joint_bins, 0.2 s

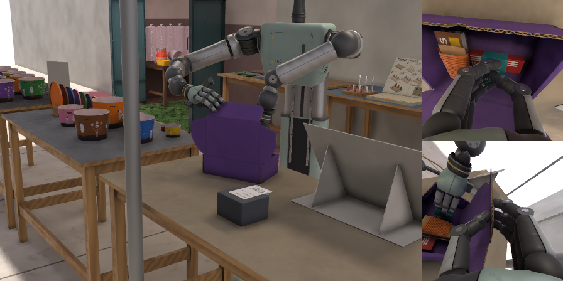R joints 54 53 -59 94 -30 30 95, 627 -96 265, 27 94 -21, 63 -1 77, 0, tips 0 -9 144, 23 8 147, 0 5 146, -23 2 146. L joints 97 17 -121 92 -48 -3 74, 578 28 69, 20 -18 -96, 4 98 -18, 0, tips 0 2 142, 23 5 142, 0 -10 149, -23 1 144. Torso joints 780. Base. Camera 2277 805 625, -84 -47 -25, -49 87 1

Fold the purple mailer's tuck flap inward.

119 131 127 133 145 126 101 0 128 128 128 128 128 128 128 128 128 128 128 128 128 128 128 128 128 128 128 0 128 129 128 128 127 128 128 127 128 128 128 128 128 128 128 128
